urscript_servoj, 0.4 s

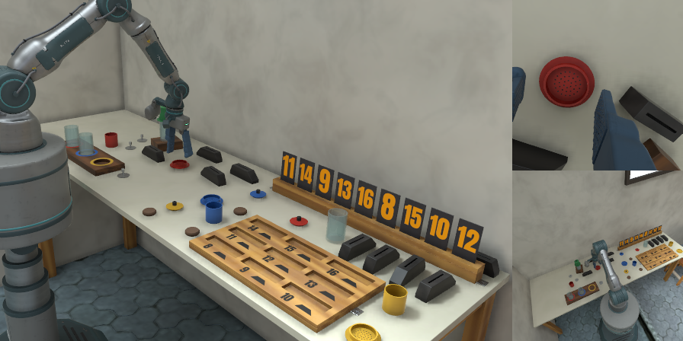R joints -4 49 98 12 35 -30, 589 65 64, -5 12 -99, -39 91 13, 74. Torso joints 246. Base. Camera -262 -1631 740, 55 75 -37, 81 -58 3
servoj([-0.0624, 0.8616, 1.7127, 0.2147, 0.6176, -0.5158])
rq_move(46)
set_torso([0.246])
set_base([0.000, 0.000, 0.0000])

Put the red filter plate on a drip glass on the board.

servoj([-0.0494, 0.9022, 1.6866, 0.2344, 0.6065, -0.5823])
